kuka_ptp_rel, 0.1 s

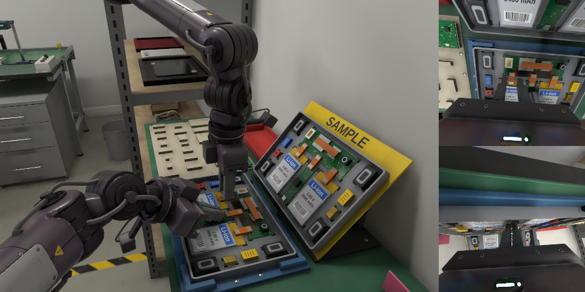R joints 14 19 -73 96 37 -44 27, 470 54 17, 77 26 -58, -30 95 3, 2. L joints 82 22 -109 77 -68 -2 -34, 508 107 28, 0 1 -100, 0 -100 -1, 22. Torso joints 776. Base. Camera 358 -368 399, 24 85 -47, 96 -28 0

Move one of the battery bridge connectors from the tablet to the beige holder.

R: GRIP(6.2)
L: PTP_REL {A1 -0.42, A2 -0.24, A3 -0.17, A4 -0.53, A5 0.40, A6 -0.12, A7 -0.24}
